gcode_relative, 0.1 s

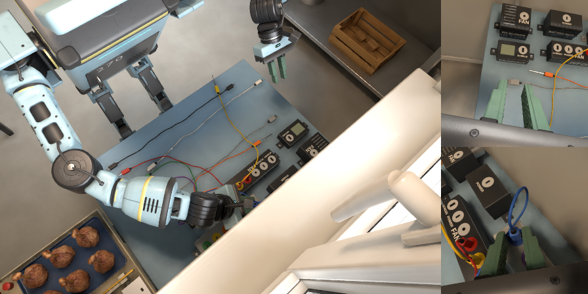R 708 19 100, 28 64 -71, 91 -40 -1, 22. L 474 332 199, 57 -7 -82, -10 -99 1, 22. Base. Camera 780 -191 991, -28 27 -92, 64 77 3

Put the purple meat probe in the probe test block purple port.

G4 P0
